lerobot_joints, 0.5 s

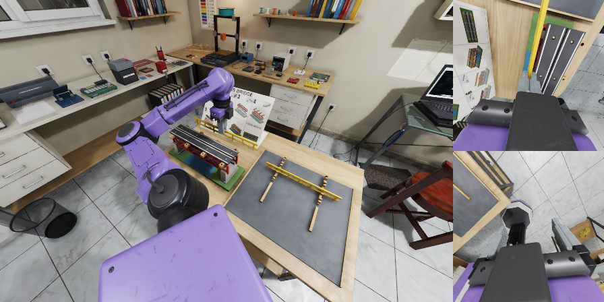R joints 161 57 44 116 90 115 -172, 397 -256 342, 0 0 -100, -1 -100 0, 94. L joints 113 111 87 112 -36 -141 -5, 319 546 224, 1 0 -100, -89 -47 0, 5. Torso joints 735. Head 62 47. Camera 87 71 650, 32 60 -73, 88 -47 0
{"right_j1.pos": 161.4, "right_j2.pos": 56.7, "right_j3.pos": 44.3, "right_j4.pos": 115.7, "right_j5.pos": 89.8, "right_j6.pos": 114.8, "right_j7.pos": -172.3, "right_grip.pos": 100, "left_j1.pos": 113.1, "left_j2.pos": 110.5, "left_j3.pos": 86.5, "left_j4.pos": 112.4, "left_j5.pos": -35.5, "left_j6.pos": -141.3, "left_j7.pos": -5.3, "left_grip.pos": 5, "t1.pos": 734.6, "pan.pos": 62.0, "tilt.pos": 46.9}

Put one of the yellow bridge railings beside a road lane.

{"right_j1.pos": 161.4, "right_j2.pos": 56.7, "right_j3.pos": 44.2, "right_j4.pos": 115.7, "right_j5.pos": 89.8, "right_j6.pos": 114.8, "right_j7.pos": -172.3, "right_grip.pos": 100, "left_j1.pos": 117.1, "left_j2.pos": 117.8, "left_j3.pos": 83.5, "left_j4.pos": 106.8, "left_j5.pos": -41.0, "left_j6.pos": -143.1, "left_j7.pos": -17.6, "left_grip.pos": 0, "t1.pos": 734.7, "pan.pos": 61.9, "tilt.pos": 47.0}
